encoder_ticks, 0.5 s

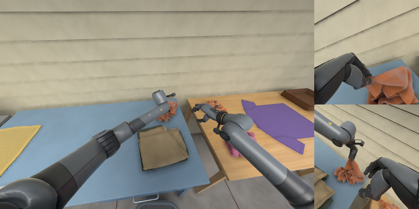R joints -7 54 -10 127 45 -34 14, 549 -238 1030, 38 29 -88, 82 34 46, 44, tips 17 17 124, 26 77 125, 6 77 124, -15 77 121. L joints 53 7 -50 57 0 -61 88, 750 -28 974, 27 -19 -94, -91 -37 -18, 0, tips 16 -36 124, 24 -50 125, 6 -49 126, -13 -48 121. Torso joints 748. Base. Head 0 43. Camera 133 0 1508, 73 0 -68, 0 -100 0
1964,2661,1937,3489,2557,1666,2203,44,17,17,124,26,77,125,6,77,124,-15,77,121,2646,2130,1482,2696,2046,1357,3045,0,16,-36,124,24,-50,125,6,-49,126,-13,-48,121,748,0,0,2048,2048,2537

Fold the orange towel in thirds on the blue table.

1977,2705,1972,3498,2672,1633,2233,44,17,17,124,27,77,125,6,77,124,-16,77,121,2645,2214,1523,2882,2093,1296,2911,0,21,-68,110,22,-31,116,6,-40,120,-13,-48,121,748,0,0,2048,2048,2537
